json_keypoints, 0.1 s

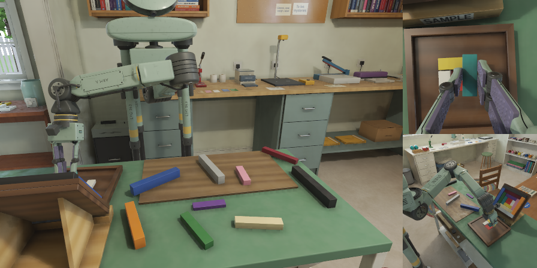R 622 -277 77, 37 -4 -93, -12 -99 0, 24. Camera 1313 30 450, -92 14 -37, 16 99 -1
{"arm": {"points": [577.6, -271.4, 187.9, 624.8, -255.0, 76.7, 619.6, -298.3, 76.6]}}

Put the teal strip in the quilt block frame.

{"arm": {"points": [575.4, -291.6, 175.6, 622.3, -276.2, 64.6, 619.7, -314.1, 64.7]}}
